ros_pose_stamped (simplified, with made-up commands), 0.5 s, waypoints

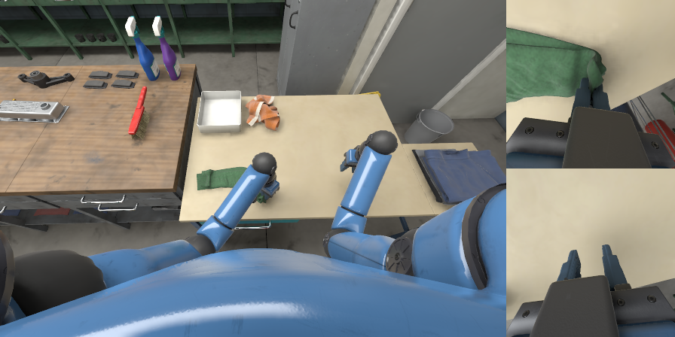R 454 -406 901, 17 -3 -99, -19 -98 0, 35. L 390 -75 833, -7 -7 -100, -71 -70 10, 7. Base. Camera 95 -4 1596, 48 -3 -88, -6 -100 0
right_pose: {position: {x: 0.4543, y: -0.4055, z: 0.9014}, orientation: {x: 0.991, y: -0.097, z: 0.086, w: 0.007}}
right_gripper: {position: 0.0351}
left_pose: {position: {x: 0.3895, y: -0.0747, z: 0.8333}, orientation: {x: 0.922, y: -0.383, z: -0.018, w: 0.046}}
left_gripper: {position: 0.0073}
base: {forward: 0.0000, left: 0.0000, turn_left: 0.000}

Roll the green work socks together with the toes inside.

right_pose: {position: {x: 0.4543, y: -0.4056, z: 0.9012}, orientation: {x: 0.991, y: -0.097, z: 0.086, w: 0.007}}
left_pose: {position: {x: 0.3997, y: -0.0652, z: 0.8430}, orientation: {x: 0.908, y: -0.378, z: -0.068, w: 0.165}}
left_gripper: {position: 0.0079}
